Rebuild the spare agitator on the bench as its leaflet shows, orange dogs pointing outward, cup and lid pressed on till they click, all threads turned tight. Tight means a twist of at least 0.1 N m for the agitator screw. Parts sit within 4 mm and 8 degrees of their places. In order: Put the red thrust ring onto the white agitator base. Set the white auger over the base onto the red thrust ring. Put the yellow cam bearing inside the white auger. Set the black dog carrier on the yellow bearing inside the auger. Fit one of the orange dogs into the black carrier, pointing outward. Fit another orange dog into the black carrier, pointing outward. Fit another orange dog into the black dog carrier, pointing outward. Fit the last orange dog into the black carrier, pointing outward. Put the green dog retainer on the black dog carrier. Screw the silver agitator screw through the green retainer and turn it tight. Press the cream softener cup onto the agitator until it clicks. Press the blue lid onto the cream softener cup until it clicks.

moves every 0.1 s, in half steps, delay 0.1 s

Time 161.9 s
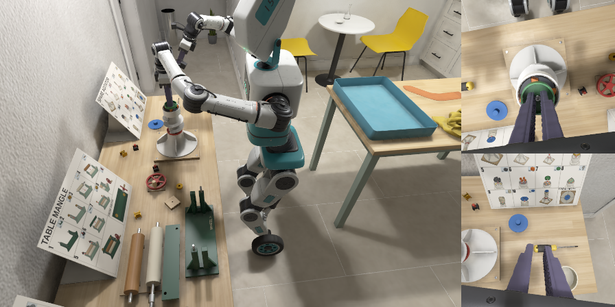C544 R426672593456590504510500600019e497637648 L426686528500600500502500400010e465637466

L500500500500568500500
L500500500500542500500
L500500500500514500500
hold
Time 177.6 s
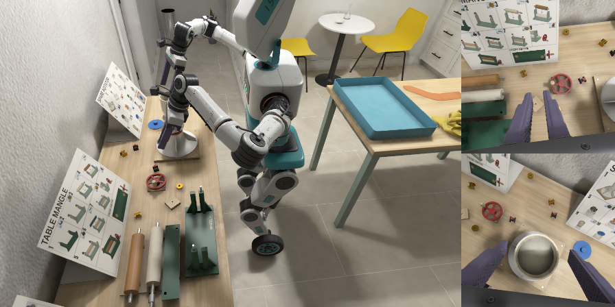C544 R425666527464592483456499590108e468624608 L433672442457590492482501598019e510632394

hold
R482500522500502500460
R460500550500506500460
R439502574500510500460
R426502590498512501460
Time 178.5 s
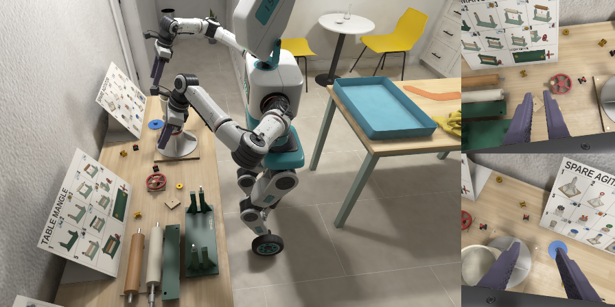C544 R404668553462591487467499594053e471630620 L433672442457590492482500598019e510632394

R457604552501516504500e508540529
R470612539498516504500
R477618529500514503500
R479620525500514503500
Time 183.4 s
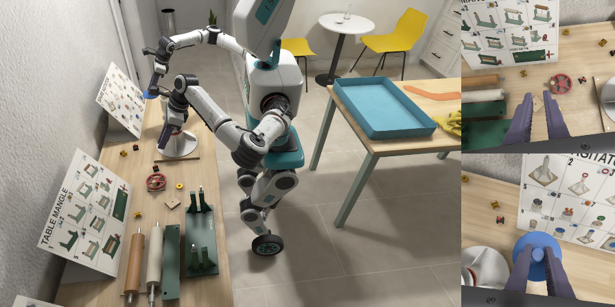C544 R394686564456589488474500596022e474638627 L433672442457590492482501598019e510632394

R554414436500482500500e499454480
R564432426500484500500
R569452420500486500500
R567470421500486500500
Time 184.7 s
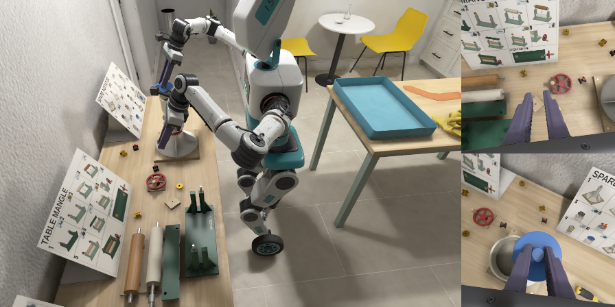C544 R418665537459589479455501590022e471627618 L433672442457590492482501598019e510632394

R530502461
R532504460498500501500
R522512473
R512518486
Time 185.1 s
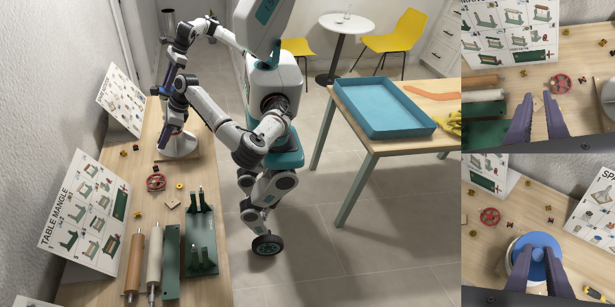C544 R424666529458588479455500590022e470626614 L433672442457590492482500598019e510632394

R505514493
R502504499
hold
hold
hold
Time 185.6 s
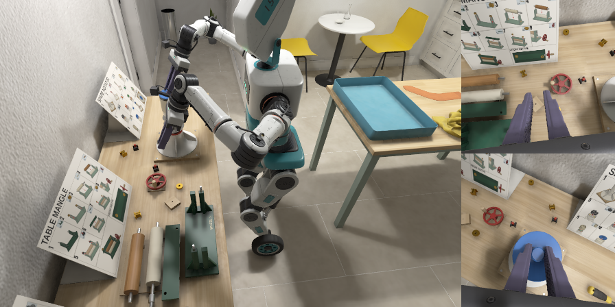C544 R425668528459588479455501589022e470627613 L433672442457590492482501598019e510632394

R498504501
R498510501
R498512501503500500500
R500510500
R500510500500500500500
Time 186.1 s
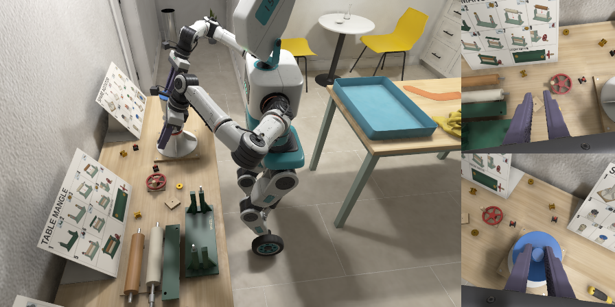C544 R425670528458589479455500589022e469627613 L433672442457590492482501598019e510632394

R500510500
hold
R500500500500500500500
hold
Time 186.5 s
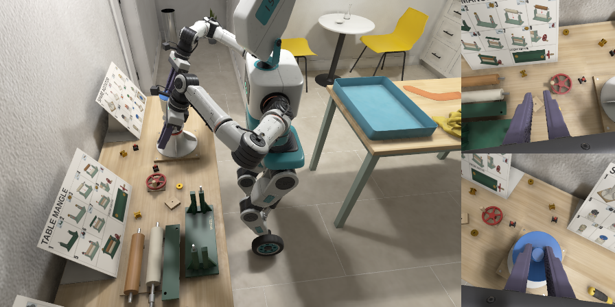C544 R425670528458588479455500590022e469628614 L433672442457590492482500598019e510632394

hold
hold
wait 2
R500502500502500499500
R500506500
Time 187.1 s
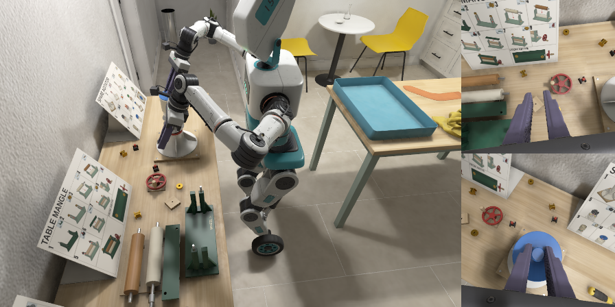C544 R425670528458588479455501590022e469628614 L433672442457590492482500598019e510632394

R500510500
R500514500
R500520500
R500524500
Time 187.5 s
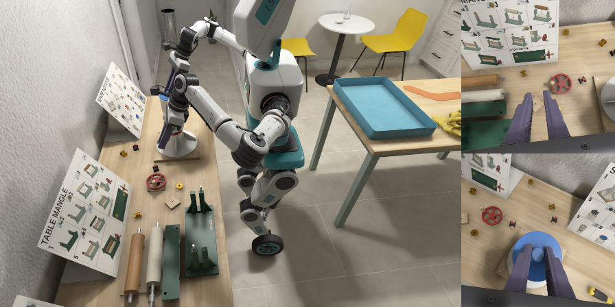C544 R425670528458588479455500590022e469628614 L433671442457590492482501598019e510632394

R500530500
R500534500
R501538502
R501542502
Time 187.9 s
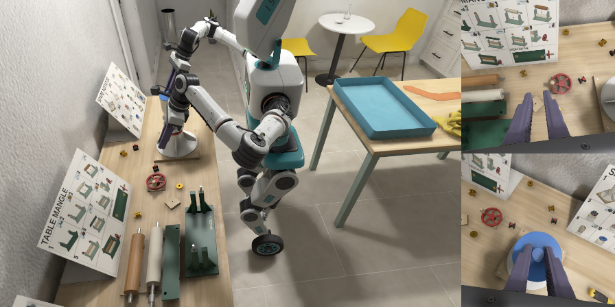C544 R425670528456587478456500590022e469628614 L433671442457590492482500598019e510632394

R501548502
R501552502
R501556502
R494504499500500500500
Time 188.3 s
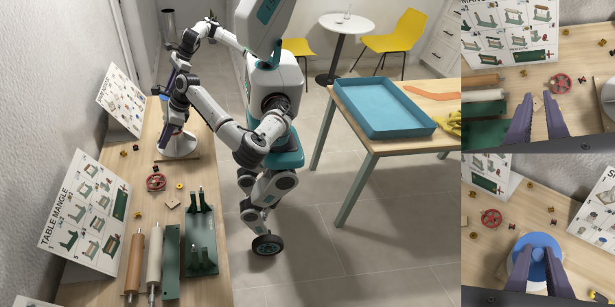C544 R425670528455586478456500590022e469628615 L433671442456590492482500598019e510632394

hold
L497500500
hold
hold
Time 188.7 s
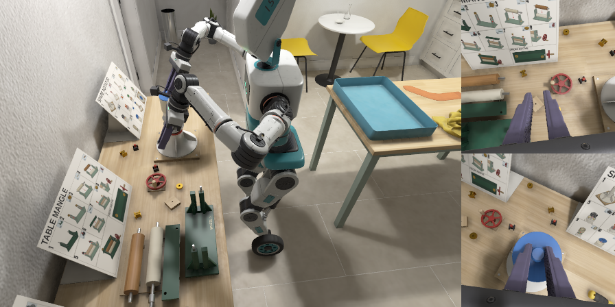C544 R425670528455586478456500590022e469629615 L433672442457590492482500598019e510633394

hold
hold
hold
R498502501
R498500501
hold
hold
R498500501500500500520
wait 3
R500502500
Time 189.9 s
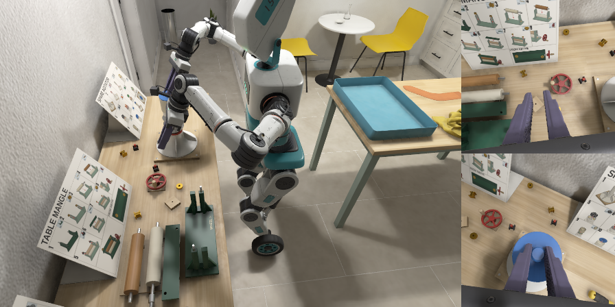C544 R424670528455586477456501590029e470628615 L433672442457590492482500598019e510633394

hold
R500486497
R500462497
R511442504
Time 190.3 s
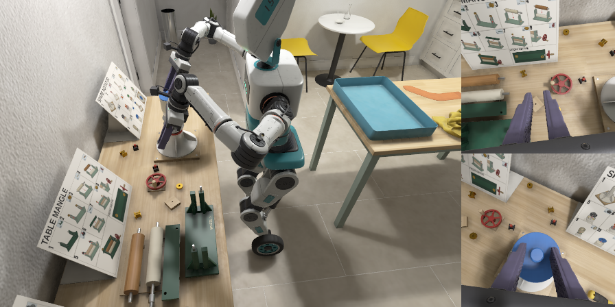C544 R424669528455586477456500590042e470628615 L433672442457590492482501598019e510633394

R526430513
R544434524
R560448531
R571458535
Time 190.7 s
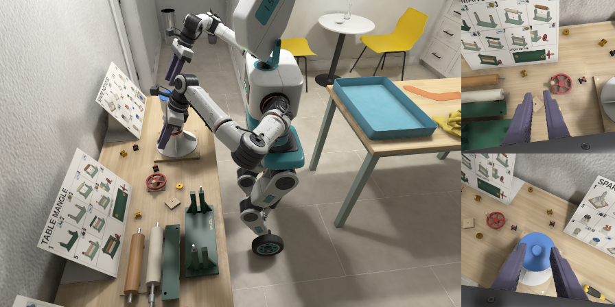C544 R432654531455586477456500590042e474621617 L433672442457590492482500598019e510633394

R575462537
R565468533
R547478524
R528488513
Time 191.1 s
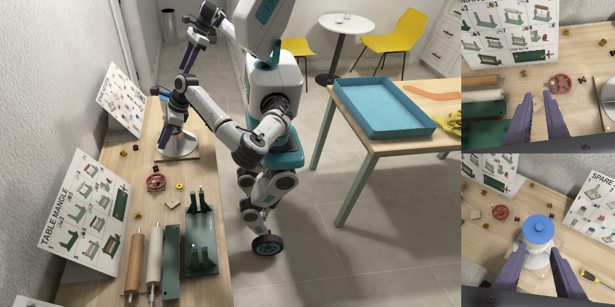C544 R445647538454586477456500590042e479618623 L433672442457590492482500598019e510633394

R511494504
hold
hold
hold
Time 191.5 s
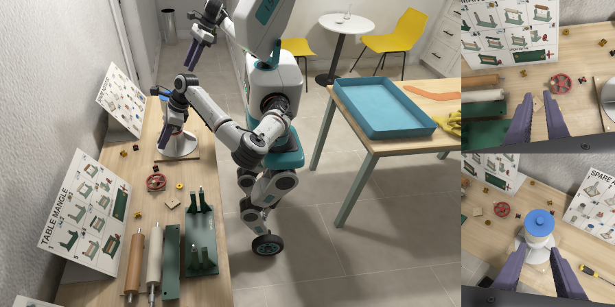C544 R449645540455586477456500590042e481617624 L433672442457590492482500598019e510633394

hold
hold
hold
hold
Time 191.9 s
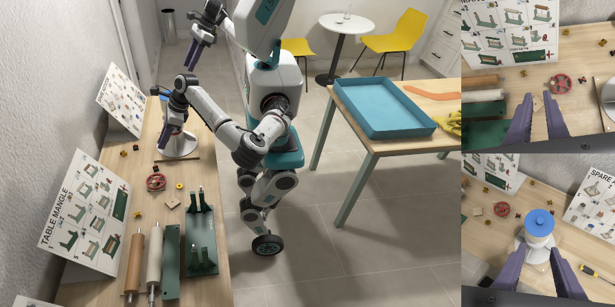C544 R449645540455586477456500590042e481617624 L433672442457590492482501598019e510633394

hold
hold
hold
hold
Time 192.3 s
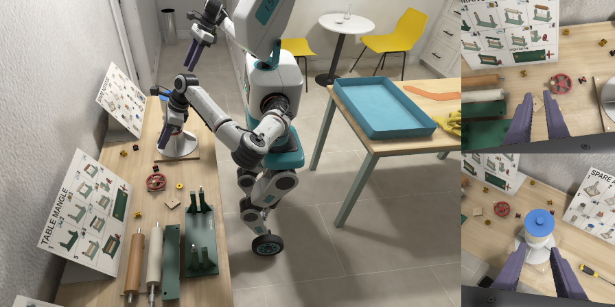C544 R449645540455586477456500590042e481617624 L433672442457590492482501598019e510633394

done
